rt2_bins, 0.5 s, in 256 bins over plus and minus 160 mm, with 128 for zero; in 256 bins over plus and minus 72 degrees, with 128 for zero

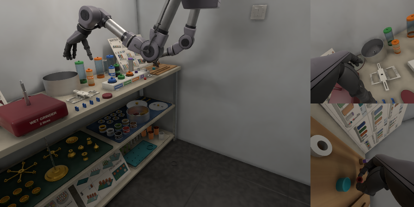R 403 -460 853, -41 -42 -81, 57 -81 12, 5, tips 15 32 124, 22 60 125, 5 44 66, -12 41 59, -27 39 53. L 553 285 1065, 0 0 -100, -100 0 0, 96, tips 15 12 123, 26 -105 124, 5 -106 125, -16 -106 122, -40 -102 103. Base. Camera -142 1084 1252, 32 -85 -42, -94 -34 -3

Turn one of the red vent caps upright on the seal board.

0 128 128 123 128 128 128 237 127 124 129 129 133 129 128 128 128 128 128 128 128 128 128 128 128 128 128 128 128 0 128 128 128 128 128 128 128 128 128 128 128 128 128 128 128 128 128 128
